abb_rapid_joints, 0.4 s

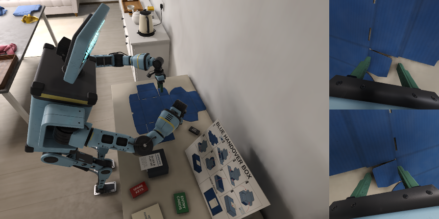R joints 91 17 -59 67 68 -89 39, 611 -90 24, -1 25 -97, -3 97 25, 70. L joints 87 37 -55 75 75 -88 32, 600 249 25, 2 -26 -96, -3 96 -26, 70. Torso joints 388. Base. Camera 335 -793 997, 19 63 -75, 97 -25 3
T_ROB_R: MoveAbsJ [90.5,16.6,-59.1,66.7,68.0,-88.5,39.4], vmax, fine, tool0;
T_ROB_R: g_MoveTo 70.0;
T_ROB_L: MoveAbsJ [86.8,36.6,-55.5,75.1,74.9,-88.0,31.7], vmax, fine, tool0;
T_ROB_L: g_MoveTo 70.0;
Set_torso [387.7];
Set_base [0.0,0.0,0.0];

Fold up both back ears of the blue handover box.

T_ROB_R: MoveAbsJ [90.7,15.7,-59.2,66.1,67.7,-88.5,39.8], vmax, fine, tool0;
T_ROB_L: MoveAbsJ [86.9,35.4,-55.7,75.4,74.3,-88.1,33.0], vmax, fine, tool0;
Set_base [0.1,0.0,0.0];
